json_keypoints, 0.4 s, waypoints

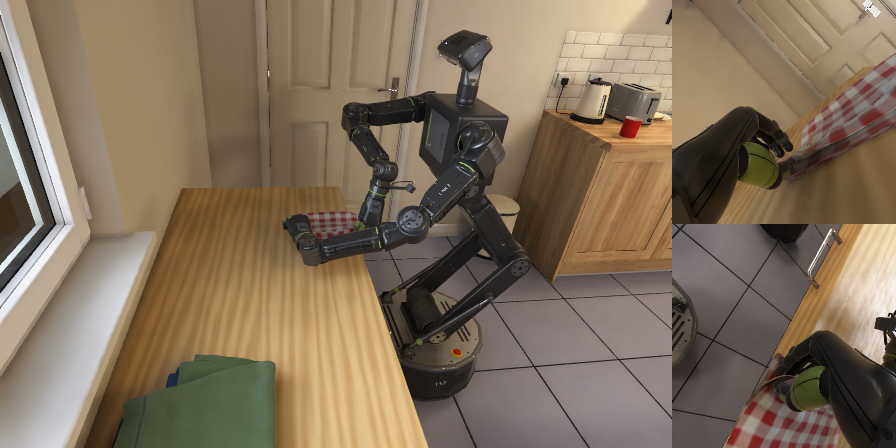R 347 117 824, 18 -49 -86, 22 87 -45, 4, tips 14 38 123, 21 56 125, 3 59 125, -13 58 122, -28 60 110. L 582 119 825, 18 -69 -70, -4 70 -71, 8, tips 16 -37 123, 21 -60 125, 4 -59 125, -13 -59 122, -28 -61 109. Base. Camera 690 1320 1574, -17 -85 -51, -99 16 5
{"right": {"points": [325.4, 175.3, 927.0, 343.9, 106.4, 829.8, 349.2, 127.6, 818.8], "thumb": [14.0, 38.1, 123.4], "index": [21.1, 56.4, 124.8], "middle": [3.4, 58.8, 125.0], "ring": [-12.9, 57.9, 121.6], "little": [-27.7, 60.0, 109.7]}, "left": {"points": [560.0, 201.7, 908.9, 581.1, 128.4, 815.3, 582.1, 108.7, 835.0], "thumb": [16.3, -36.8, 123.3], "index": [21.1, -60.1, 125.0], "middle": [4.2, -59.2, 124.7], "ring": [-12.6, -59.0, 121.5], "little": [-27.9, -60.8, 109.0]}, "base": [0.0, 0.0, 0.000]}

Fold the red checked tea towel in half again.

{"right": {"points": [325.3, 176.1, 928.9, 341.4, 97.1, 836.9, 351.6, 138.1, 815.6], "thumb": [15.0, 24.8, 124.4], "index": [20.7, 68.7, 125.3], "middle": [3.9, 68.6, 125.3], "ring": [-12.9, 68.8, 121.6], "little": [-27.8, 71.0, 109.1]}, "left": {"points": [559.9, 201.4, 913.6, 580.8, 134.4, 813.5, 582.4, 101.9, 846.2], "thumb": [15.0, -25.1, 124.3], "index": [21.0, -68.0, 125.2], "middle": [4.2, -68.0, 125.0], "ring": [-12.6, -68.5, 121.5], "little": [-27.6, -70.7, 109.1]}, "base": [-0.2, 0.0, 0.000]}
